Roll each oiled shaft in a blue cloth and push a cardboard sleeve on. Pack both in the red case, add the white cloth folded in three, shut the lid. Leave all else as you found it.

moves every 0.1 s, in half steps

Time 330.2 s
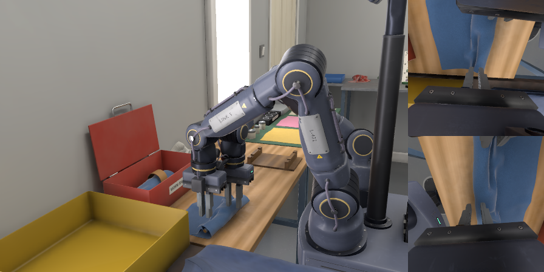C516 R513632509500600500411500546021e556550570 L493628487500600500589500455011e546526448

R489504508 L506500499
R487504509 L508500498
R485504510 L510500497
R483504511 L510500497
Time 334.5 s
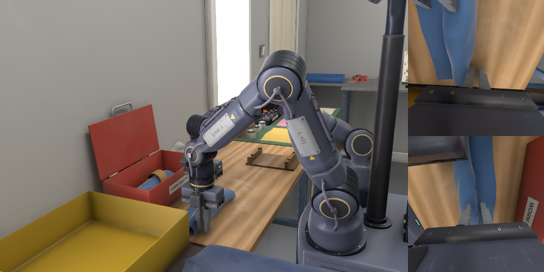C516 R491632520501600500411501546021e549559571 L491640489500600500589500455011e537529452

R504496500
R503494501
R503492501
R504490500
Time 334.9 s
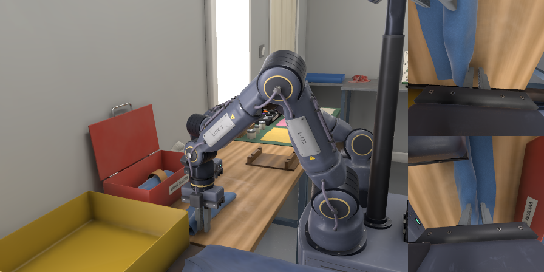C516 R491631520500600500411500546021e550558571 L491640489500600500589500455011e537529452

R508488498
R515490494
R519492493
R523494488
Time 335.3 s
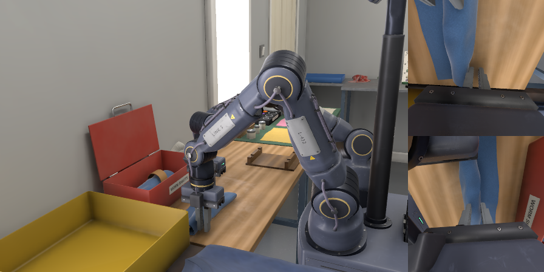C516 R494629519500600500411500546021e551557571 L491640489500600500589500455011e537529452

R527496486
R529498487
R529498487
R524498490
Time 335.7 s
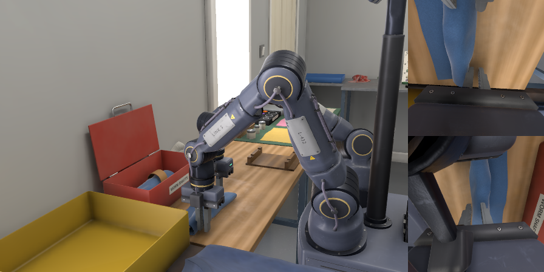C516 R500629516500600500411500546021e553554571 L491640489500600500589500455011e537529452

R517498493
R510500497
hold
R503498501
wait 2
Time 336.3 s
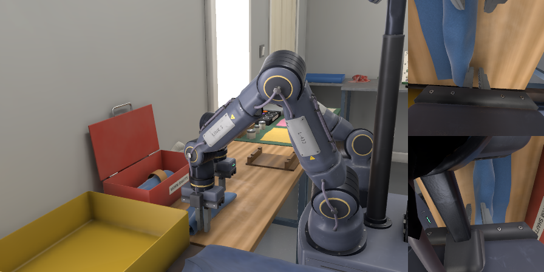C516 R501629515500600500411500546021e553553571 L491640489500600500589500455011e537529452

R503502501
R504506500
R504510500
R504510500
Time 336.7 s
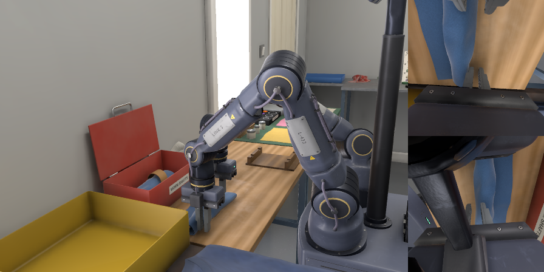C516 R501631515500600500411501546021e553553571 L491640489500600500589500455011e537529452

R504510500
R504508500
R501504502
R497502504
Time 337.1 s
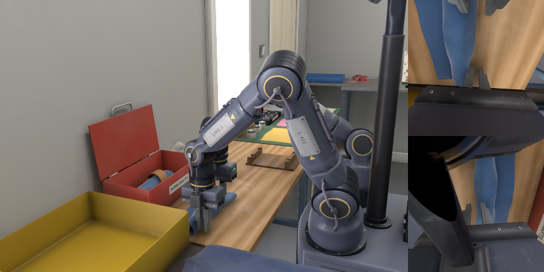C516 R501632515500600500411500546021e553554571 L491640489500600500589500455011e537529452

R494500505
R489500508
R485500510
R485502510e491514505
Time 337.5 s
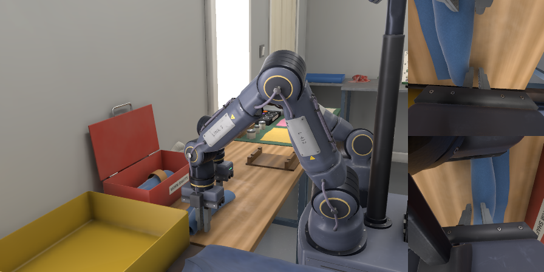C516 R499632517500600500411500546021e552555571 L491640489500600500589500455011e537529452

R485504510
R487506509
R487508509 L499498503
R487508509 L497498504
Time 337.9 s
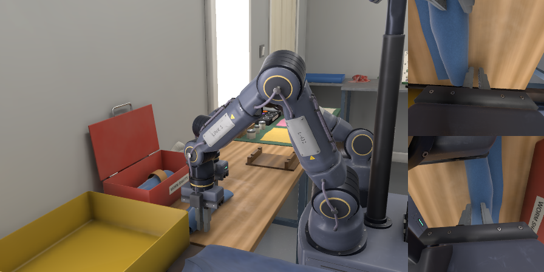C516 R495632519500600500411500546021e551557571 L490640489500600500589500455011e537529452

R487508509 L494498505
R489508508 L494498505
R489504508 L492498506
R487500509 L490498507
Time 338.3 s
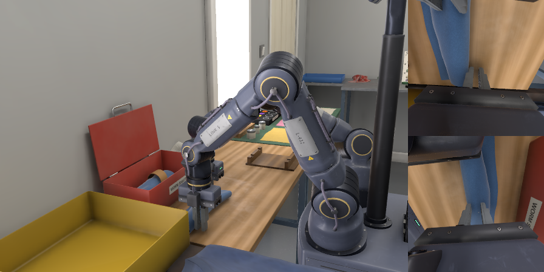C516 R492633520500600500411500546021e549559571 L488640490500600500589500455011e535530453

R487496509 L490498507
R485498510 L491498505
R485498510 L491498505
R485500510 L492498506
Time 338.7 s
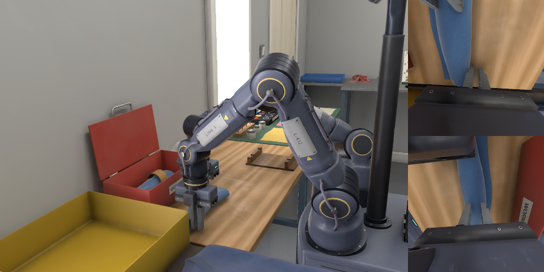C516 R488633522501600500411501546021e548560570 L486640491500600500589500455011e534531454

R485498510 L492498506
R487498509 L492498506
R484498508 L490498507
R484500508 L490498507
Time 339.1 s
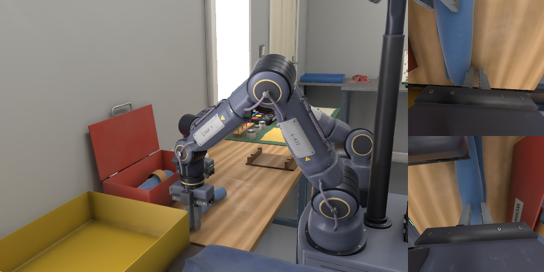C516 R485632524501600500411501546021e547562570 L484640492500600500589500455011e532531454

R485502510 L490500507
R487504509 L491500505
R489504508 L494498505
R492504506 L496498505
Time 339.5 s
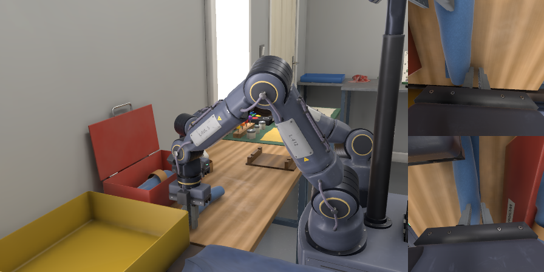C516 R481632525501600500411501546021e546564569 L482640494500600500589500455011e530532455

R496506505
L500498500
hold
hold
L501498502
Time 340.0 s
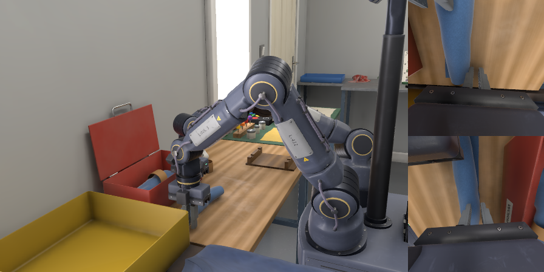C516 R481632526501600499411501546021e546564568 L481640494500600500589500455011e530532456

L497498504
L496498505
L494498505
R501506502 L496500505
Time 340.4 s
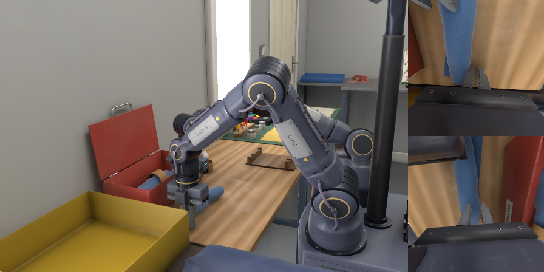C516 R481632526501600499411501546021e546564568 L480640494500600500589500455011e529533456

R501504502 L497500504
R503502501
R503500501
R503496501
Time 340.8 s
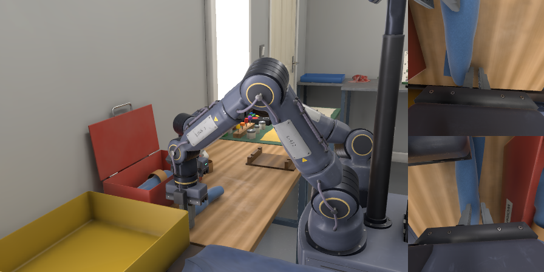C516 R481632526501600500411501546021e546564568 L480640495500600500589500455011e529533456

R503494501
R504492500
R504490500
R508488498
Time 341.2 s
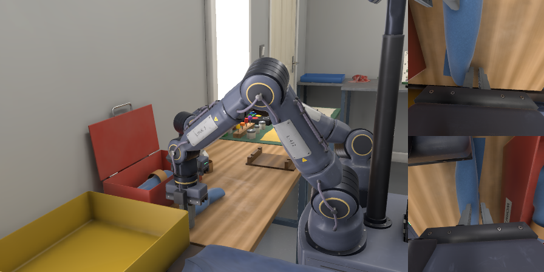C516 R481631526500600500411500546021e546563568 L480640495500600500589500455011e529533456

R512488496
R519490493
R526492489
R529496487
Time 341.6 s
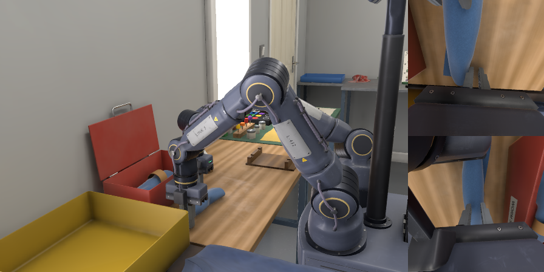C516 R485629524500600500411500546021e548561569 L480640495500600500589500455011e529533456

R530498484500500500497e507492510
R532500483
R533498485
R528498488
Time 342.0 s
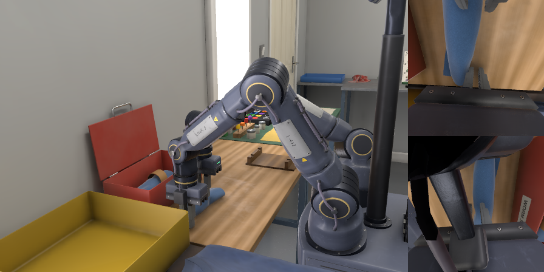C516 R491629521500600500411500546018e550558571 L480640495500600500589500455011e529533456

R520500492
R512500496
R506498499
hold
hold
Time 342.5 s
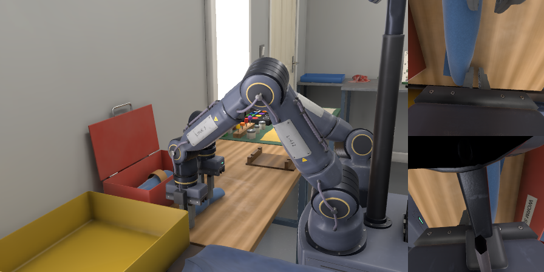C516 R493629520500600500411500546018e550557571 L480640495500600500589500455011e529533456

R503502501
R503506501
R503510501
R503510501
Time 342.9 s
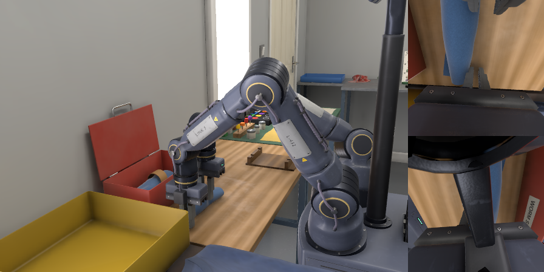C516 R493631520501600500411501546018e550557571 L480640495500600500589500455011e529533456

R503512501
R503510501
R503508501
R501502502
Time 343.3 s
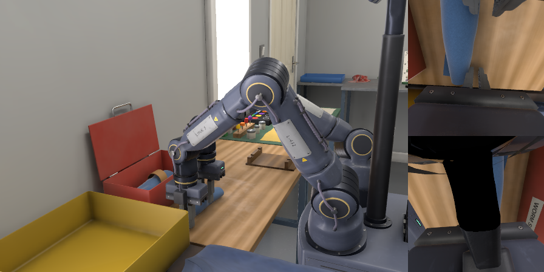C516 R493633520501600500411500546018e550558571 L480640495500600500589500455011e529533456

R496500505
R492498506
R489498508
R487496509
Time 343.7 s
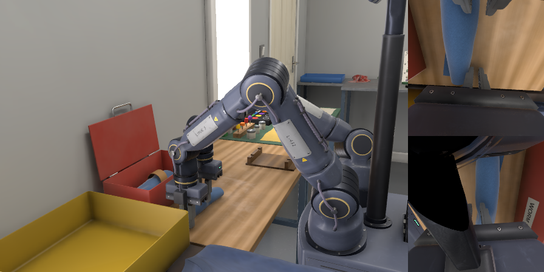C516 R491633521501600500411501546018e549559571 L480640495500600500589500455011e529533456

R485498510
R485498510
R485500510
R487500509 L501498502
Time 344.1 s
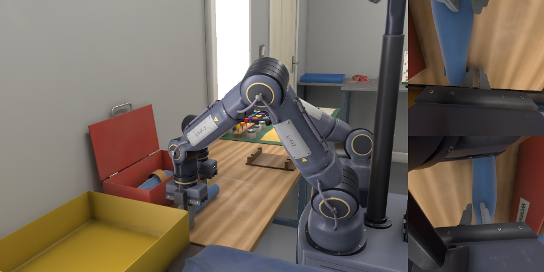C516 R487633523501600500411501546018e548561570 L480640495500600500589500455011e529533456

R487500509 L499498503
R487500509 L497498504
R485504510 L496498505
R483506511 L493498504
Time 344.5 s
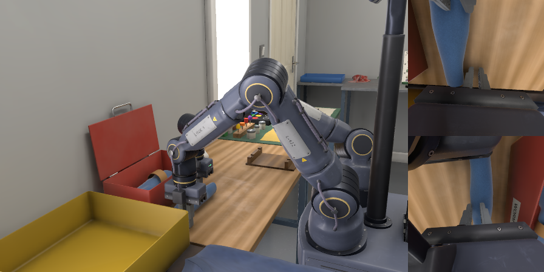C516 R484632524500600500411500546018e547562569 L478640495500600500589500455011e528533457

R485506510 L493498504
R485506510500500500500 L494498505
R485506510 L494498505
R487506509 L494498505
